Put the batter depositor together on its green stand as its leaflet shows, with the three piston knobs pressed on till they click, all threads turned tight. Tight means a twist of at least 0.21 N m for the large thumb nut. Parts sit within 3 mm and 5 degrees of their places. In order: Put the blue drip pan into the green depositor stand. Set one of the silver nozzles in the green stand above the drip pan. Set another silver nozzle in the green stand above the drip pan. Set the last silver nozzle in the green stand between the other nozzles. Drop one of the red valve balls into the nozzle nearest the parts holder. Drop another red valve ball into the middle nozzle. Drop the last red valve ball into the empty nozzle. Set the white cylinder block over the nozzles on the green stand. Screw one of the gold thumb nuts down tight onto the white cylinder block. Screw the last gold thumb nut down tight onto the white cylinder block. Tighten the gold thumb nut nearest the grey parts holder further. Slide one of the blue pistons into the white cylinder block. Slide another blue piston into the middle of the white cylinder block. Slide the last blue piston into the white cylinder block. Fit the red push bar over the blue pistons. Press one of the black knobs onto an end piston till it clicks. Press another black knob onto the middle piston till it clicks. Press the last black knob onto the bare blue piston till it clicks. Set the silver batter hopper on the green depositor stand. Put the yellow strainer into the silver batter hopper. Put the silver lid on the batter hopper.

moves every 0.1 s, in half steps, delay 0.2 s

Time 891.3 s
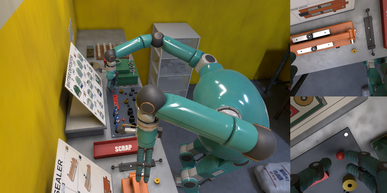C538 R457702523500600500526500596022t500480646i512519647m488519646e525626551 L507635352500600500507500600126t500575645i512426647m488426647e577599341

R499508501
R500506500
hold
hold
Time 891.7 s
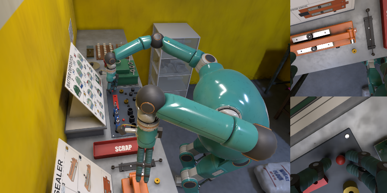C538 R457705523500600500526500596022t500480646i512519647m488519646e524627550 L507636352500600500507500600126t500575645i512426647m488426647e577598340

Rt500505500i500495500m500496500
Ri500494500
Rt500505500i500494500m500495500
Rt500505500i500494500m500495500
Rt500505500i500494500m500495500
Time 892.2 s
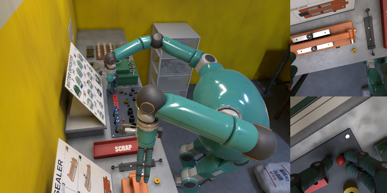C538 R457705523500600500526500596013t500485646i512514647m488516646e524627550 L507635352500600500507500600126t500575645i512426647m488426647e577598340

Rt500505500i500494500m500495500
Rt500500499i500499499m500495500
Rt500499499m500495500
Rt500502499i500496499m500499500
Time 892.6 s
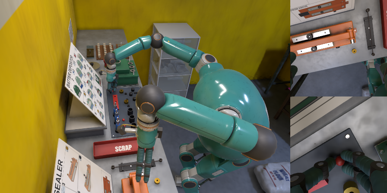C538 R457705523500600500526500596007t500487646i512511648m488510647e524626550 L507635352500600500507500600126t500575645i512426647m488426647e577598340

Rt500507498i500494498m500499499
Rt500509498m500499499
Rt500507498i500494498m500498499
Rm500497498
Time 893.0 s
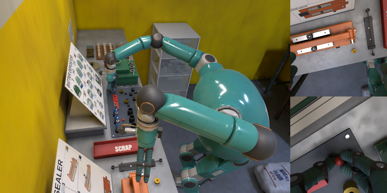C538 R457705523500600500526500596006t500487646i512510647m488510647e524626550 L507635352500600500507500600126t500575645i512426647m488426647e577598340

Rm500496498
hold
Rm500497499
Ri500493497
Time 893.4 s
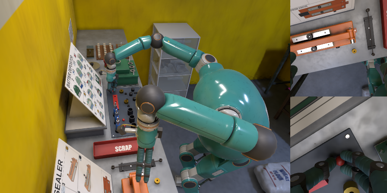C538 R457705523500600500526500596005t500488646i512511648m488509646e524626550 L507635352500600500507500600126t500575645i512426647m488426647e577598340

R501492501t500507497
R500476503
R507458510
R519450523
R535442541
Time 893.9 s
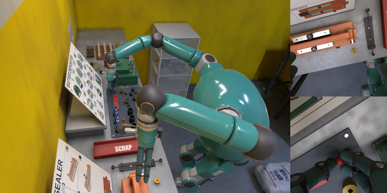C538 R457701523500600500526500596005t500488646i512511647m488509646e525624552 L507635352500600500507500600126t500575645i512426647m488426647e577598340

R549434559
R558428572i500492497e564452563
R566424581500500497500
R569426583t500507497m500496498
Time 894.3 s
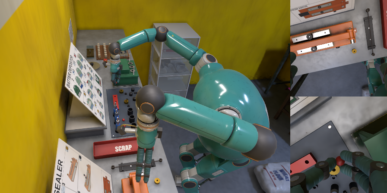C538 R466688534500600500526500596005t500488646i512511647m488509646e536615564 L507635352500600500507500600126t500575645i512426647m488426647e577599341

R566432581
R559444570
R549458559
R538474547
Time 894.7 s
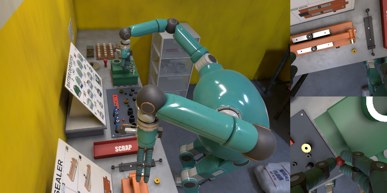C538 R480673552500600500526500596004t500488646i512511647m488509646e552610578 L507635352500600500507500600126t500575645i512426647m488426647e577599341

R528488537
R519496523
hold
R501500501
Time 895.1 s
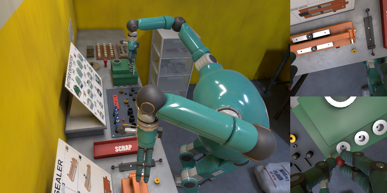C538 R488668561500600500526500596004t500488646i512511647m488508646e560611583 L507635352500600500507500600126t500575645i512426647m488426647e577599341

R500502500500502500500
hold
Rm500498499
R500510500e501496499
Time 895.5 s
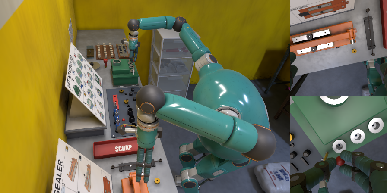C538 R488668562500600500527500596004t500488646i512511647m488508646e560611583 L507635352500600500507500600126t500575645i512426647m488426647e577599341

R499530499
R499546499
R500552500
R500546500
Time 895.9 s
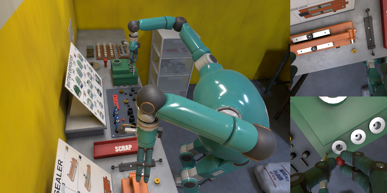C538 R488672561501600500527500596004t500489646i512511647m488509646e560612583 L507635352500600500507500600126t500575645i512426647m488426647e577599341

R500538500
R500532500
R500526500
R500516500
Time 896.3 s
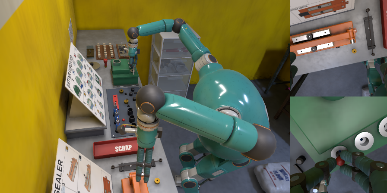C538 R488682562501600500527500596004t500489646i512511647m488509646e559615584 L507635352500600500507500600126t500575645i512426647m488426647e577599341

hold
hold
R500500500
hold
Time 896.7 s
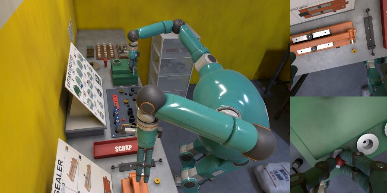C538 R488684562501600500527500596004t500489646i512511647m488509646e559615584 L507635352500600500507500600126t500575645i512426647m488426647e577599341

Rt500504499i500496499m500499500
Rt500499500i500499500m500499500
Rt500498500i500501500m500502500
Rt500497500i500503500m500503500
Rt500497500i500504500m500505500
Rt500493499i500508499m500508500
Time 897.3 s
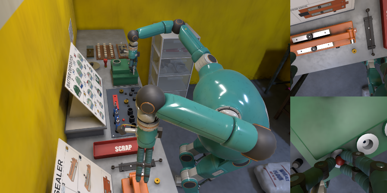C538 R488685562501600500527500596007t500486646i512512648m488510646e559615584 L507635352500600500507500600126t500575645i512426647m488426647e577599341

hold
Rt500496500i500504499m500505501
hold
hold
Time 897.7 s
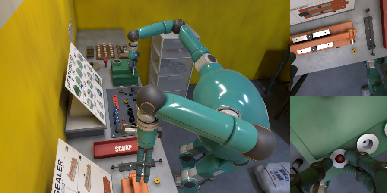C538 R488684562501600500527500596021t500480645i512519647m488517646e559615584 L507635352500600500507500600126t500575645i512426647m488426647e577599341

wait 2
R500486500
R500462500
R500436500e506476492
R500414500
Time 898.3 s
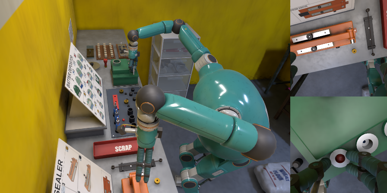C538 R488681562500600500527500596022t500479646i512519647m488519647e559614584 L507635352500600500507500600126t500575645i512426647m488426647e577599341

R497414473500498500500
R493436430500496500500
R490468395500494500500
R491496375501494499500e457474453
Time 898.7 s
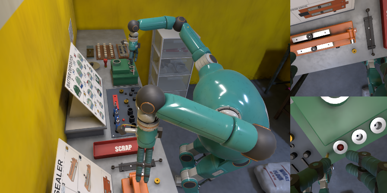C538 R488664555500600500526500597022t500480646i512519647m488519647e558609580 L507635352500600500507500600126t500575645i512426647m488426647e577599341

R490516368500494500500e450476446
R490524368499492501500e447484443
R490530371499492501500e445490437
R490534371500492500500e443494430
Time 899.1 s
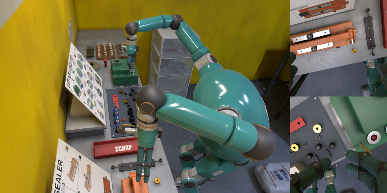C538 R486665530500600501522499598022t500480646i512519647m488519647e548604569 L507635352500600500507500600126t500575645i512426647m488426647e577599341

R490536371499490501500e444498424
R490538371497490500500e445504420
R490540374497492500500e447510413
R491544375499492501500
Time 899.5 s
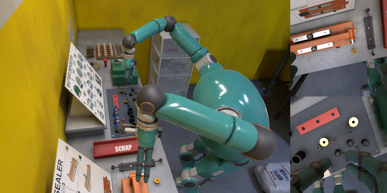C538 R485673502500600501515499599022t500480646i512519647m488519647e535603552 L507635352500600500507500600126t500575645i512426647m488426647e577599341

R492546379499492501500
R492546388499494501500
R492546406500494500500
R493542428e480526434
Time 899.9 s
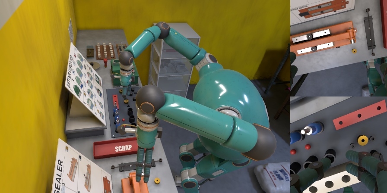C538 R483682475501600500509500600022t500480646i512519647m488519647e525609532 L507635352500600500507500600126t500575645i512426647m488426647e577599341

R496536449499498501500e488518451
R497534467499498501500
R498528483
hold
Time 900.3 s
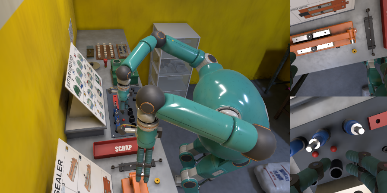C538 R482691461501600500506500600022t500480646i512519647m488519647e522614520 L507636352500600500507500600126t500575645i512426647m488426647e577599341

R500502500
hold
hold
R501518499
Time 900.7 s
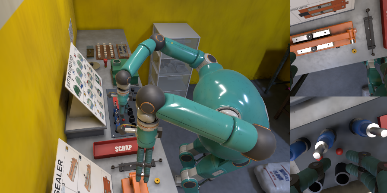C538 R482694459500600500506500600022t500480646i512519647m488519647e521615520 L507635352500600500507500600126t500575645i512426647m488426647e577599341

R503538497
R501544499
R500536500
R500528500
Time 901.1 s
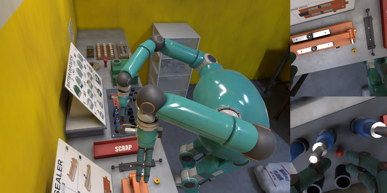C538 R482699459501600500506500600022t500480646i512519647m488519647e520618519 L507635352500600500507500600126t500575645i512426647m488426647e577599341

R501522499
R500512500501500501500
hold
R500500500
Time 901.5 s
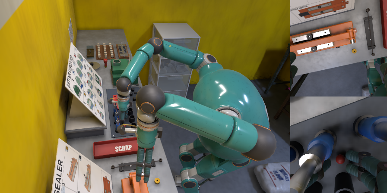C538 R482705459500600500506500600022t500480646i512519647m488519647e519621519 L507635352500600500507500600126t500575645i512426647m488426647e577599341

hold
Rt500505500i500496500m500496500
Rt500506500i500495500m500495500
Rt500506500i500495500m500495500
Rt500506500i500495500m500495500
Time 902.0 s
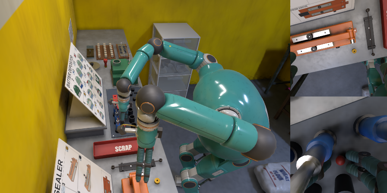C538 R482705459500600500506500600019t500482646i512518647m488517647e519620519 L507635352500600500507500600126t500575645i512426647m488426647e577599341

Rt500506500i500495500m500495500
Rt500506500i500495500m500495500
Rt500500499i500500499m500495500
Rt500502499i500498499m500499500
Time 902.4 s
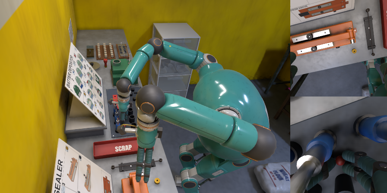C538 R482705459500600500506500600007t500488646i512513647m488511647e519620519 L507635352500600500507500600126t500575645i512426647m488426647e577599341

Rt500506497i500495498m500497498
Rt500509497i500493498m500497498
Rt500507497i500495498
Rt500506498i500494498
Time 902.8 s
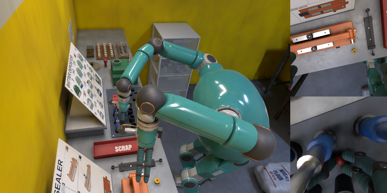C538 R482705459500600500506500600006t500489646i512513647m488510647e519620519 L507635352500600500507500600126t500575645i512426647m488426647e577599341

hold
hold
R500484500
R500466503
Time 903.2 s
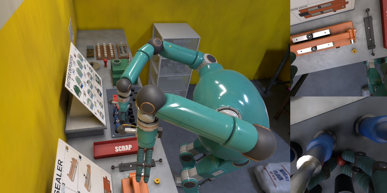C538 R482705459500600500506500600005t500489646i512513647m488509646e519620519 L507635352500600500507500600126t500575645i512426647m488426647e577599341

R500448506e511470509
R501440516e514464515
R502436547e518460543
R505438579e525460575
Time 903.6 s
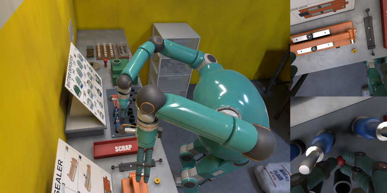C538 R482697460500600500506500600005t500489646i512513647m488509646e522615521 L507635352500600500507500600126t500575645i512426647m488426647e577599341

R506442604499500499500e532462590
R505448615
R505454621
R505460623
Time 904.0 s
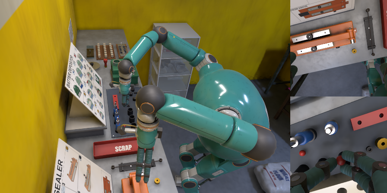C538 R483683478500600500506500600005t500489646i512513647m488509646e528607539 L507635352500600500507500600126t500575645i512426647m488426647e577599341

R503462625t500507498i500493498m500497499e549490585
R505464626t500507497m500496498e552492577
R506468625e552500574
R506470625i500492497e552506569
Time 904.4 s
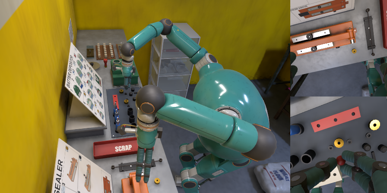C538 R483675505500600500506500600005t500490646i512513647m488509646e539605559 L507635352500600500507500600126t500575645i512426647m488426647e577599341

R506472628m500497499e551508562
R506476628e549512556
R505476626e546512547
R505480626501500499500
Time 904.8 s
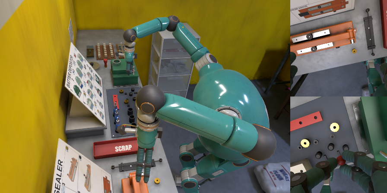C538 R484668533500600499506501600004t500490646i512513647m488509646e550607574 L507635352500600500507500600126t500575645i512426647m488426647e577599341

R506486619
R506492606
R503500589
R503506568
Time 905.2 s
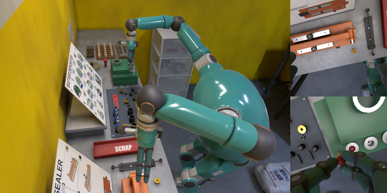C538 R485664559500600500506500600004t500490646i512513647m488509646e558610581 L507635352500600500507500600126t500575645i512426647m488426647e577599341

R502516547e507504507
R502522531
R499516514
hold
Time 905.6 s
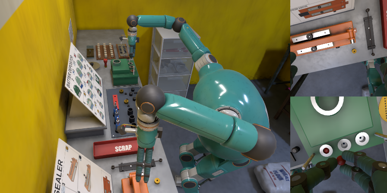C538 R486666573500600500506500600004t500490646i512513647m488509646e560612584 L507635352500600500507500600126t500575645i512426647m488426647e577599341

hold
hold
R501520499
R501542499
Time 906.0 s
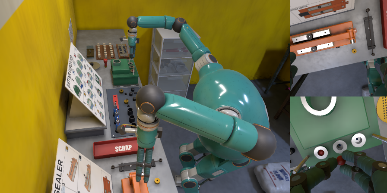C538 R486668574500600500506500600004t500490646i512513647m488509646e560613584 L507635352500600500507500600126t500575645i512426647m488426647e577599341

R501552499
R500548500
R500540500
R501534501
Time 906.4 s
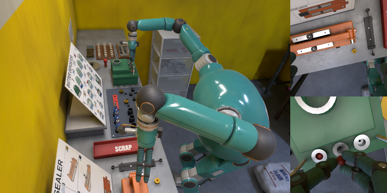C538 R486678574500600500506500600004t500490646i512513647m488509646e560616585 L507635352500600500507500600126t500575645i512426647m488426647e577599341

R500528500
R500522500
hold
hold
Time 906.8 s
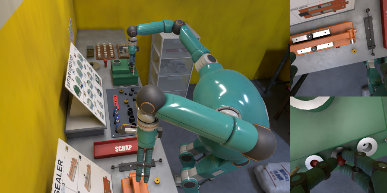C538 R486683574500600500506500600004t500490646i512513647m488509646e560617586 L507635352500600500507500600126t500575645i512426647m488426647e577599341

R500500500
hold
Rt500505498i500493497m500498499
Rt500502499i500498499m500499500
Rt500499500i500501500m500501500
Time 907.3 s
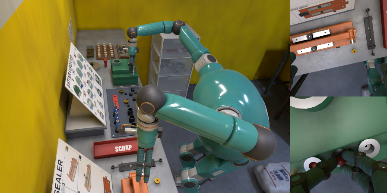C538 R486684574500600500506500600004t500490646i512513647m488509646e560618586 L507635352500600500507500600126t500575645i512426647m488426647e577599341

Rt500498500i500502500m500502500
Rt500497500i500503500m500504500
Rt500496500i500504500m500505500
Rt500492500i500506500m500508501
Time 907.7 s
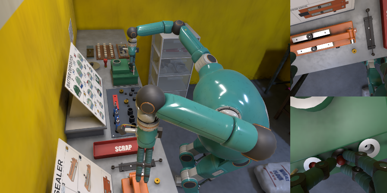C538 R486684574500600500506500600008t500488646i512515647m488510646e560618586 L507635352500600500507500600126t500575645i512426647m488426647e577599341

Ri500503500
hold
hold
hold
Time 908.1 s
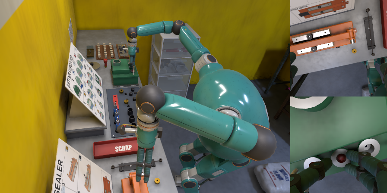C538 R486684574500600500506500600022t500480646i512520647m488518647e560618586 L507635352500600500507500600126t500575645i512426647m488426647e577599341

Rm500501500
R500496500
R500476497
R500452492
R498436472e496474487
R498432445499498499500e490468480
